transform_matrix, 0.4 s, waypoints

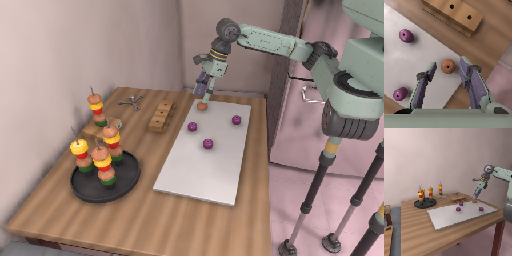R 540 -367 74, 36 6 -93, 16 -99 0, 52. Base. Camera 730 498 613, -13 -77 -62, -98 18 -2
matrix: 0.917 0.164 0.363 0.540 0.152 -0.986 0.062 -0.367 0.368 -0.002 -0.930 0.074; gripper: 0.052
base: 0.000 0.000 0.000

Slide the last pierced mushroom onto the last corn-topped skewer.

matrix: 0.914 0.164 0.370 0.541 0.151 -0.986 0.065 -0.367 0.376 -0.003 -0.927 0.039
